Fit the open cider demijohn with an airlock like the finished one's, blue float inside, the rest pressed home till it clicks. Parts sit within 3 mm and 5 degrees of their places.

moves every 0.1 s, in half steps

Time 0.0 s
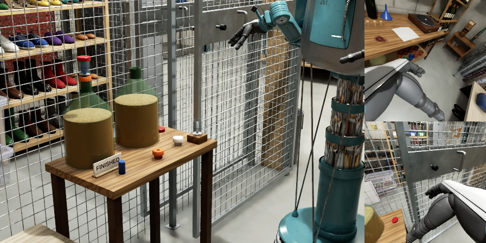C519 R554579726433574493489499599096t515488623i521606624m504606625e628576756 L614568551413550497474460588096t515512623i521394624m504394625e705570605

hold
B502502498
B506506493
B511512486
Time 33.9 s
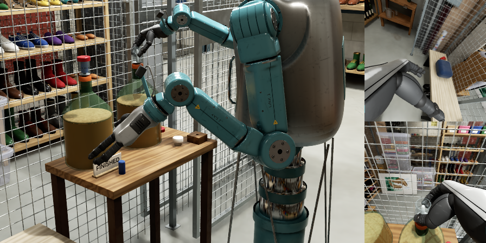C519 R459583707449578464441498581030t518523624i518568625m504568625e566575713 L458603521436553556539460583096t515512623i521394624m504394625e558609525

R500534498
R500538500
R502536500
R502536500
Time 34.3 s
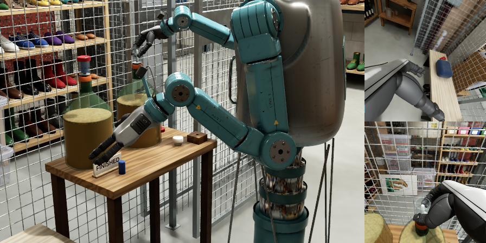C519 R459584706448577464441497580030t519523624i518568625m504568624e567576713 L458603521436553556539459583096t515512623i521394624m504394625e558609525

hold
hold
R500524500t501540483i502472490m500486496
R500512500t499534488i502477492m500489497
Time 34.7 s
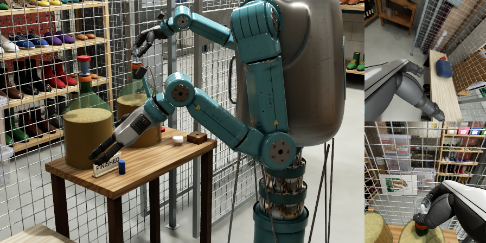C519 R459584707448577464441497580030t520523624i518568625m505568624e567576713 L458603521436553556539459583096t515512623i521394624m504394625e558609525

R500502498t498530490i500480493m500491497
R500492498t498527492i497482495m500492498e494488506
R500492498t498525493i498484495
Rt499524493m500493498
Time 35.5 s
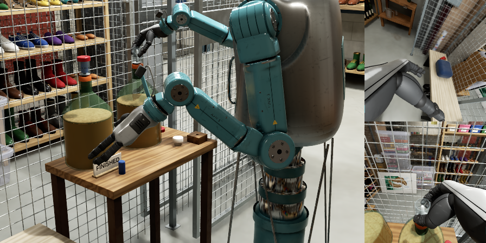C519 R459583707450579464441500581031t518522625i521568626m504568625e565574714 L458602521436553556539460583096t515512623i521394624m504394625e558609525

R502500500t500499500i499500500m500501500
Rt500499500i500501500
Rt500499500i500502500m500502500
R500502500t500498500i500502500m500502500
Rt499495500i500506500m500506500
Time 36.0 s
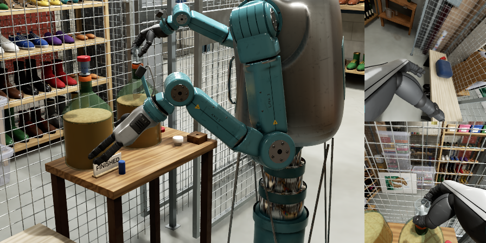C519 R459583707450579464441500581036t518520625i520571626m504571625e566574714 L458603521436553556539460583096t515512623i521394624m504394625e558609525

Rt498492500i500510500m500510500
R502498500t498500500i501503500m500502500
R506484502t498497499i501504499m500505500
R510466508t499495499i500506499m500506500
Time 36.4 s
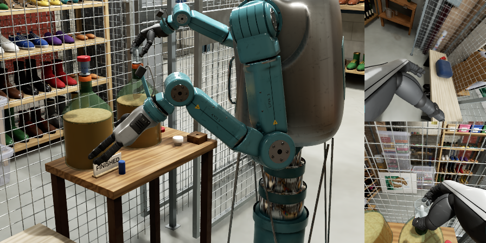C519 R460582707450579464441500581046t516516625i521577626m504577625e566574714 L458603521436553556539460583096t515512623i521394624m504394625e558609525

R518442514t499493500i500507500
R522428517
R520436512t500498500
R514456508
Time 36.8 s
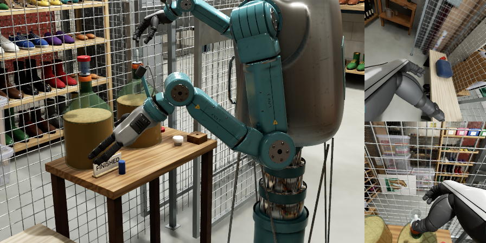C519 R464569710450579464441500581060t515509624i521584626m504584625e566568717 L458603521436553556539460583096t515512623i521394624m504394625e558609525

R506478506
R502492502
hold
hold
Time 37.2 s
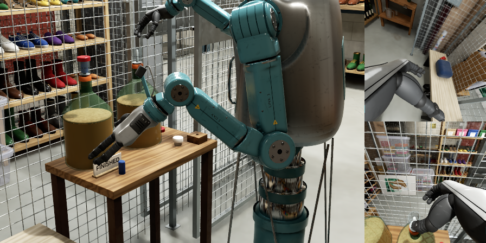C519 R465566710450579464441500581060t515509624i521584626m504584625e566567718 L458603521436553556539460583096t515512623i521394624m504394625e558609525

hold
Rt500498501i499503501m501496499
Rt500491501i498510501m501482490
Rt500484500i496517499m502463469
Rt500482498i495517497m502466459
Rt500487498m502480461
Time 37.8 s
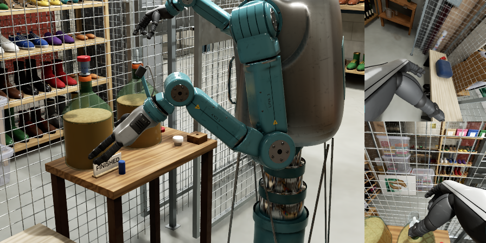C519 R465566710450579464441500581065t515495625i517600625m505549598e566567718 L458603521436553556539460583096t515512623i521394624m504394625e558609525

Rm501494478
hold
Rm500500497
hold
Rm500500499
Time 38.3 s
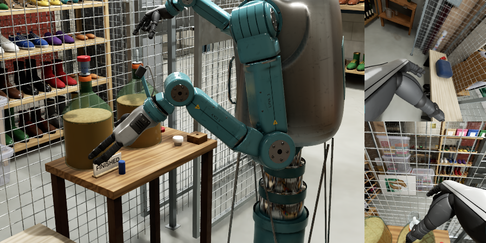C519 R465566710450579464441500581072t515488623i515605624m506544575e566567718 L458603521436553556539460583096t515512623i521394624m504394625e558609525

Rt500501501i500495502
R510494492t500507502i500487502
R522484481500502500500t500512501i500483501
R537484457t500512501i500488500
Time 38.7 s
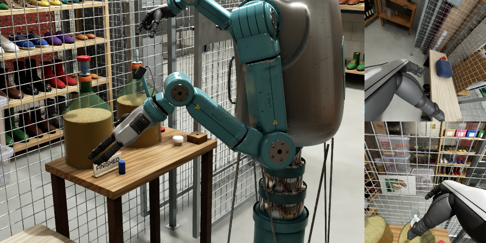C519 R468564707450579464441500581055t515497625i515590626m506544574e567566718 L458603521436553556539460583096t515512623i521394624m504394625e558609525

R546494431500504500500t500510500i500491500
R544518415500504500500t500508499i500489500
R532542409500504500500t500509500i500488500
R522560409t500511500i500495500
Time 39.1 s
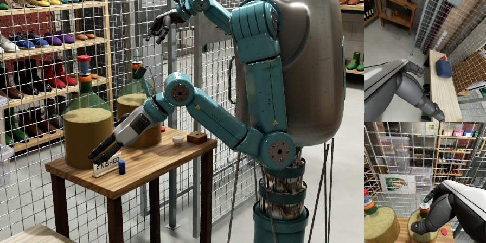C519 R476568692448579466444499583040t515506624i515579626m506544574e569570717 L458603521436553556539460583096t515512623i521394624m504394625e558609525

R516568412498504498500t500511500i500496500e491542474
R510574418t500501500i500497500
R504580424500504500500t501504500i501490499m500500498
R496588430500504500500t500501500i500499500m500500499
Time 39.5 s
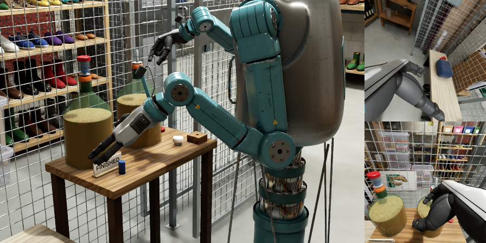C519 R478586672447578467447499585029t515514625i516572625m506544574e567580710 L458603521436553556539460583096t515512623i521394624m504394625e558609525

R490592436500504500500t500504500m500500501
R485594442500504500500t500503500m500500501
R483594446t500503500e499544452
R481596446500504500500e499540454
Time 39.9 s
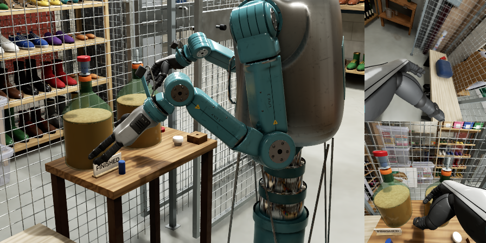C519 R475606660447579469449500586027t515518625i515575626m506544574e567592699 L458603521436553556539460583096t515512623i521394624m504394625e558609525

R481596446e499540448
R483596446500504500500e499538444
R483596446498504502500e497534444
R483596444498504502500e495530442
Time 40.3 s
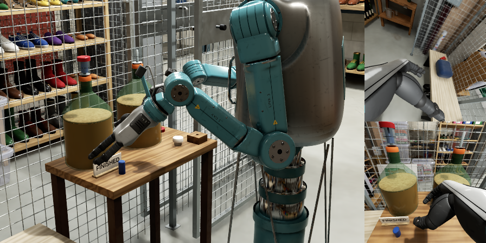C519 R471627648445578470451500587026t515518625i515575626m506544574e566600687 L458603521436553556539460583096t515512623i521394624m504394625e558609525

R483594446500504500500e492528440
R485590448500504500500e490524440
R485586450500504500500e487518442
R487570460
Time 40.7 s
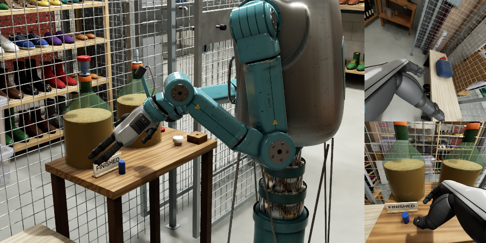C519 R468644638445578471454500589026t515518625i515575626m506544574e564605674 L458603521436553556539460583096t515512623i521394624m504394625e558609525

R491548472500502500500
R496526486
hold
hold
hold
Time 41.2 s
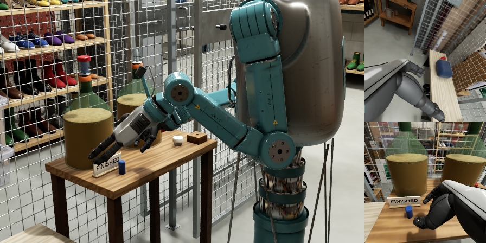C519 R466650634444578472454500589026t515518625i515575626m506544574e563606669 L458603521436553556539460583096t515512623i521394624m504394625e558609525

R500500500
hold
R490506500
R476514501
R460526501
R448536499
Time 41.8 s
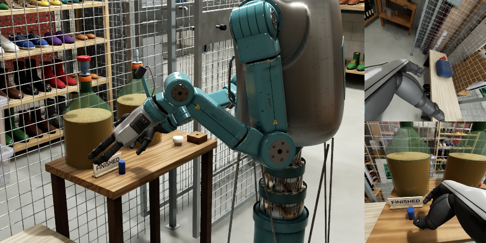C519 R462654634444578472454500589026t515518625i515575626m506544574e559606667 L458603521436553556539460583096t515512623i521394624m504394625e558609525

R450538497
R462538495
R474534493
R480528494498500502500e475492479
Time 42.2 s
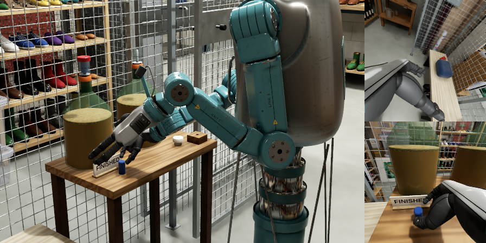C519 R453662633444578472454500589026t515518625i515575626m506544574e551604660 L458603521436553556539460583096t515512623i521394624m504394625e558609525

R488518496e482494490
R496508498500500500500
hold
hold
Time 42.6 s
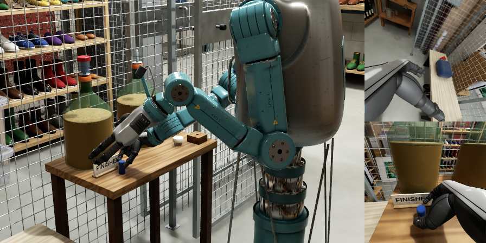C519 R452664633444578471454500589026t515518625i515575626m506544574e549603658 L458603521436553556539460583096t515512623i521394624m504394625e558609525

Rt500502500i500498500
Rt500508500i500492500
Rt500512500i500488500
Rt500512500i500488500
Rt500503499i500496499
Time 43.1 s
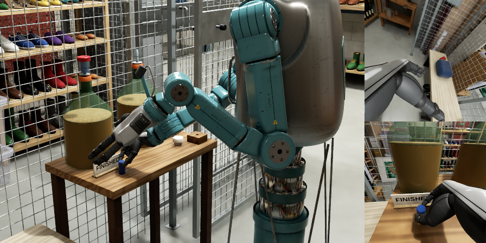C519 R452664633444578471454500589011t515528625i515565626m506544574e549603658 L458603521436553556539460583096t515512623i521394624m504394625e558609525

Rt500507498i500493498m500500498
R500498500t501510497i502489497m500500497
R500486502m500500497
R500468502t501510497m500500497
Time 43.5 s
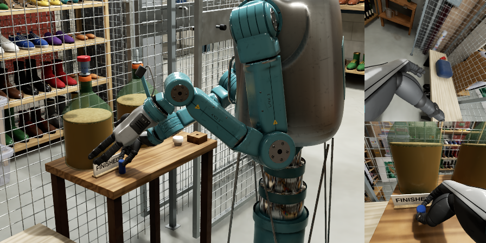C519 R452663633444578471454500589010t515529624i516563625m506544572e550603659 L458603521436553556539460583096t515512623i521394624m504394625e558609525

R504446512t501511497i501491497m500500497
R509426524m500500497
R515414538500498500500t501510498m500500497e520496565
R519412550500496500500e522490575
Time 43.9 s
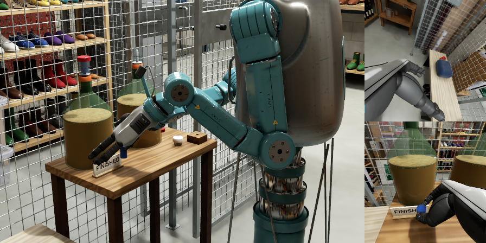C519 R453648638444578471454500589009t515529624i516563625m506544568e553603668 L458603521436553556539459583096t515512623i521394624m504394625e558609525

R523414557500494500500m500500497e524486575
R523414559e522482571
R523412559500496500500m500500497e518478566
R523412559500496500500e518474564
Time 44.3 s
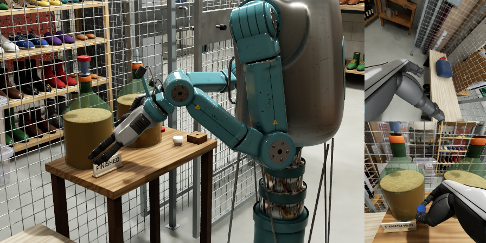C519 R458630650445578469451500587009t515529624i516563625m506544565e558599683 L458603521436553556539459583096t515512623i521394624m504394625e558609525

R523414559500496500500e516470562
R521414559500496500500m500501498e514466560
R521414559500496500500e515462558
R523414559500496500500e515458558
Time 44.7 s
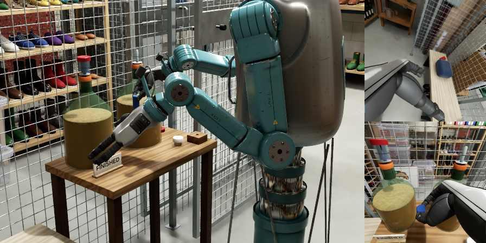C519 R463611662446578467449500586010t515529624i516563625m506545563e561592696 L458603521436553556539460583096t515512623i521394624m504394625e558609525

R522414561500496500500e515456556
R520416561500496500500e517452554
R520418563500496500500
R520418567500496500500
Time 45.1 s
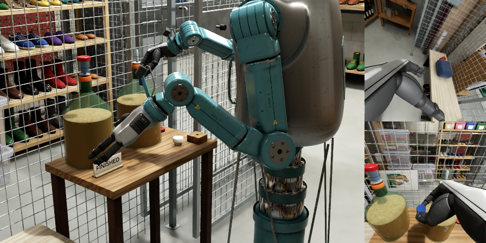C519 R468593675447578466446500584010t515529624i516563625m506545562e565582708 L458602521436553556539460583096t515512623i521394624m504394625e558609525

R516420570500496500500
R514424572500496500500
R514428576500496500500
R514430580
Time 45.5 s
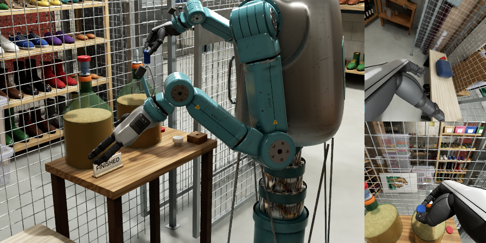C519 R472577691448578464443500582010t515529624i516563625m506545562e571571717 L458603521436553556539460583096t515512623i521394624m504394625e558609525

R510434578500498500500e529444531
R508442574500496500500e525450525
R506454560
R505468544
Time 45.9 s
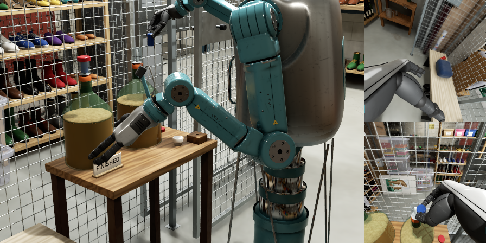C519 R474564706449578463442500581010t515529624i516563625m506545562e576561722 L458603521436553556539459583096t515512623i521394624m504394625e558609525

R501484524
R500494508
hold
hold
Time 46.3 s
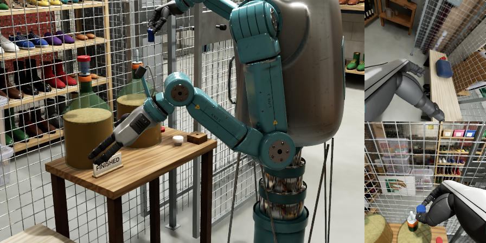C519 R474562709449578463442500581010t515529624i516563625m506545562e576559723 L458603521436553556539460583096t515512623i521394624m504394625e558609525

R482502496
R464502493
R446504491
R440506488
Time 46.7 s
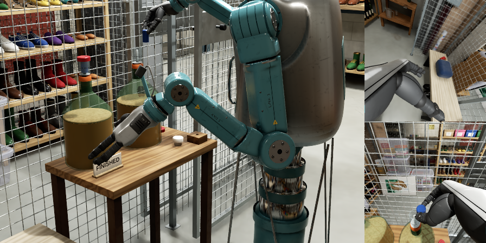C519 R467562708449578463442500581010t515529624i516563625m506545562e569562721 L458603521436553556539460583096t515512623i521394624m504394625e558609525

R456514491
R478524495
R492526500
R498522500
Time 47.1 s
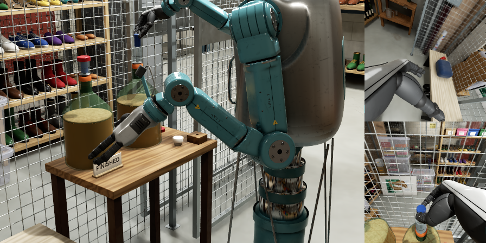C519 R461566707449578463442500581010t515529624i516563625m506545562e563564718 L458603521436553556539460583096t515512623i521394624m504394625e558609525

R500520500
R500522500
R500522500
R500522500
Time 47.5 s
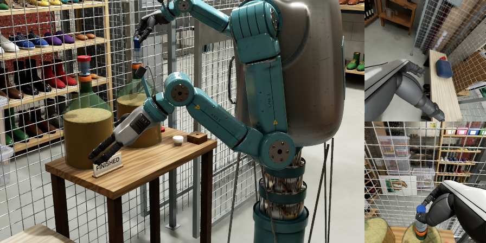C519 R461571707449578463442500581010t515529624i516563625m506545562e565566718 L458603521436553556539460583096t515512623i521394624m504394625e558609525

R500520500
R500518500
R502512500
hold
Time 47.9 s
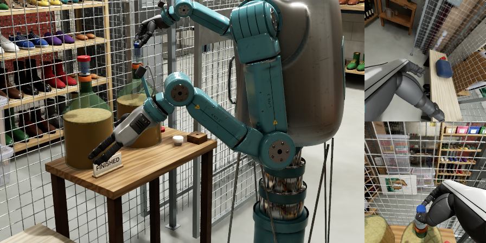C519 R461575707449578463442500581010t515529624i516563625m506545562e566568717 L458603521436553556539460583096t515512623i521394624m504394625e558609525

R500500500
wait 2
R498500502
Rt501508498i500493498
R500500500500498500500t500503499i500498499
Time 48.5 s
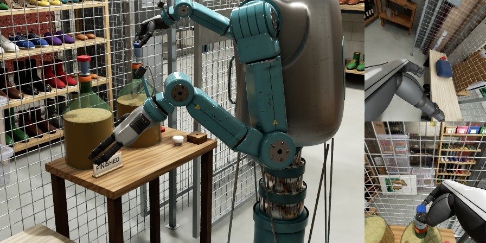C519 R460575707449578463442500581010t515529624i515563625m506545562e566568717 L458603521436553556539460583096t515512623i521394624m504394625e558609525

R500500500t500499500i500501500
Rt500498500i501501500
Rt500498500i500501500
Rt500498500i500502500
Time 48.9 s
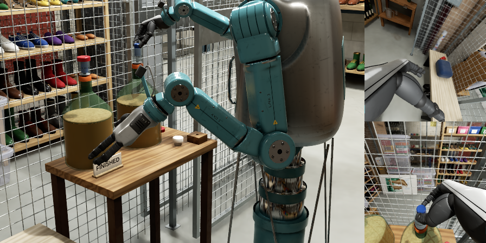C519 R460575707449578463441500581013t515527624i516565625m506545562e566568717 L458603521436553556539460583096t515512623i521394624m504394625e558609525

Rt500495500i500506500m500500502
Rt500494500i500506500m500499506
Rm500498507
Rt500498500m500499508
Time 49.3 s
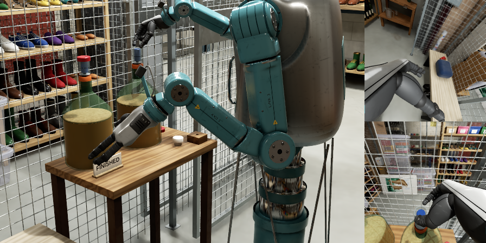C519 R460575707449578463441500581021t515522624i515571625m506544567e566568717 L458603521436553556539460583096t515512623i521394624m504394625e558609525

Ri500501500m500500506
hold
Rm500500502
hold
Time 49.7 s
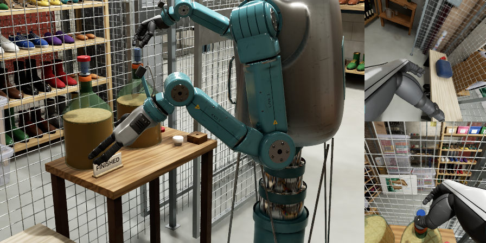C519 R460575707449578463441500581021t515521624i515572625m506543573e566568717 L458603521436553556539460583096t515512623i521394624m504394625e558609525

Rm500500501
hold
hold
R504484502t500495500i499505500
R512472508500502500500t500490500i499510500
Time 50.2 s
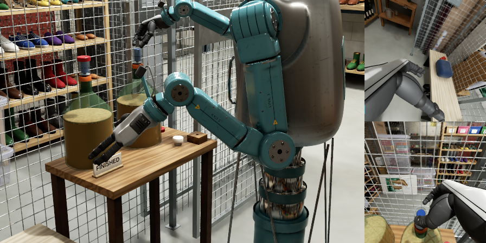C519 R461574707449578463441500581022t515521624i515573625m506543574e566567718 L458603521436553556539460583096t515512623i521394624m504394625e558609525

R525492523500504500500t500487500i500512500
R535526537500508500500
R539560543498510502500t500495500
R541578545498512502500e572502506
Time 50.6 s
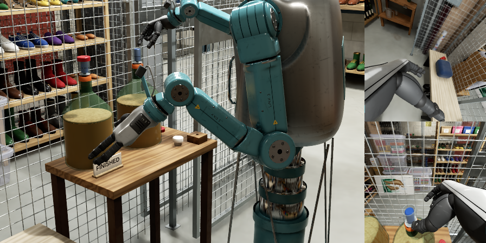C519 R467578714447577465445500584040t515509624i515584625m506543574e575567720 L458603521436553556539460583096t515512623i521394624m504394625e558609525

R541586545500512502500e568500504
R539588543500512502500e558504499
R539590541500512502500
R537590539500512502500
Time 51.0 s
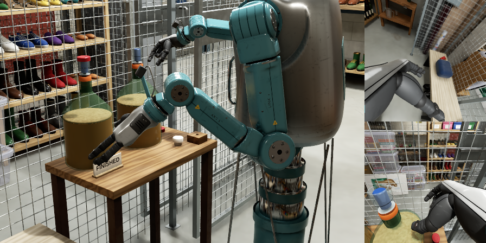C519 R475597723443576470453500588041t515508624i515585625m506543574e588567720 L458603521436553556539459583096t515512623i521394624m504394625e558609525

R537594537500514502500
R535596533500514502500
R533596529500512502500
R531598525498512500500
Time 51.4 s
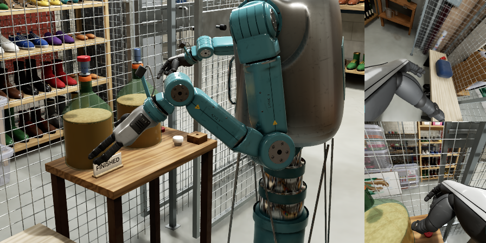C519 R483617731439575475461499592041t515508624i515585625m506543574e595574715 L458603521436553556539459583096t515512623i521394624m504394625e558609525

R529600523498514500500
R529600521500514502500e507552460
R528600519500512502500e503552456
R528600517500512502500e495554452
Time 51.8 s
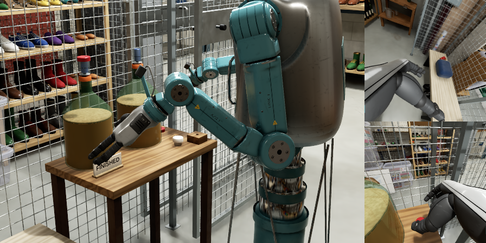C519 R489638736436574480470500595041t515508624i515585625m506543574e596585707 L458603521436553556539460583096t515512623i521394624m504394625e558609525

R526596515500512502500e489552450
R524588513500512502500e485546452
R518568510500510500500
R512544508500506500500
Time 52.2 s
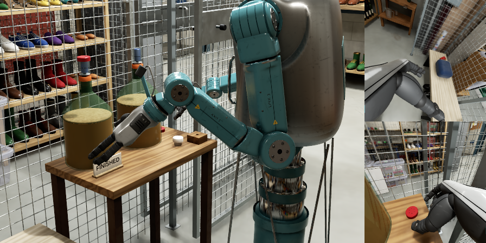C519 R494656739434573484477500597041t515508624i515585625m506543574e594594697 L458603521436553556539460583096t515512623i521394624m504394625e558609525

R506520504
R502508500
hold
hold
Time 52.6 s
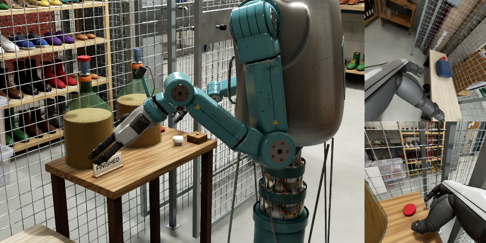C519 R495659739433573485478500598041t515508624i515585625m506543574e593595696 L458603521436553556539460583096t515512623i521394624m504394625e558609525

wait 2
R486506504
R472514509
R456526513500502500500
R448534513
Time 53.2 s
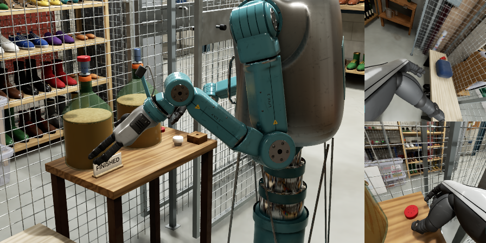C519 R489662741433573485479500598041t515508624i515585625m506543574e585597695 L458603521436553556539460583096t515512623i521394624m504394625e558609525

R450536509
R460534505
R472532501
R480526497
